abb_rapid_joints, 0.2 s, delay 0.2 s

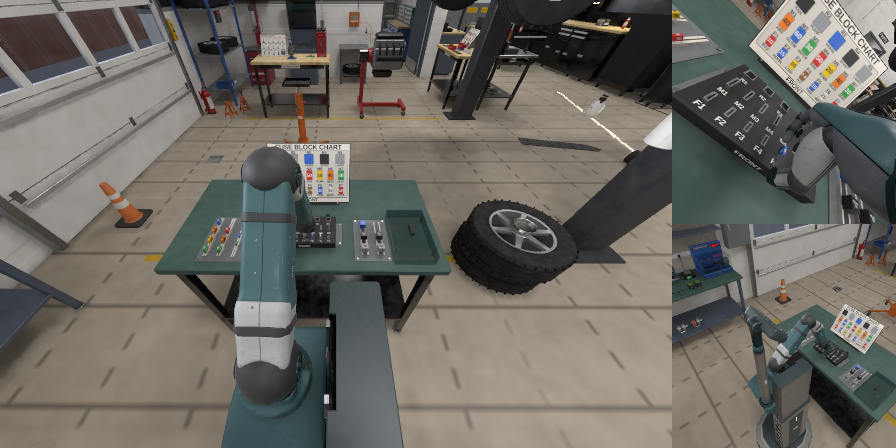R joints 92 39 116 -13 0, 60 -538 74, 0 0 -100, -2 -100 0, 11, tips 17 28 106, 19 66 108, 6 41 71. Torso joints 745. Base. Head -90 47. Camera -60 93 817, 0 -69 -73, -100 0 0
MoveAbsJ [91.6,39.0,116.5,-12.6,-0.2], vmax, fine, tool0;
g_MoveTo 10.7;
Set_thumb [17.2,28.0,105.9];
Set_index [19.2,66.0,107.7];
Set_middle [6.2,41.3,70.6];
Set_torso [745.1];
Set_base [0.0,0.0,0.0];
Set_head [-90.0,46.6];

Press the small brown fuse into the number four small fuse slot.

MoveAbsJ [91.4,39.1,116.4,-12.5,-0.1], vmax, fine, tool0;
g_MoveTo 11.4;
Set_thumb [17.1,28.1,106.4];
Set_index [18.2,66.0,107.7];
Set_middle [6.3,43.0,73.6];
Set_base [1.3,0.0,0.0];
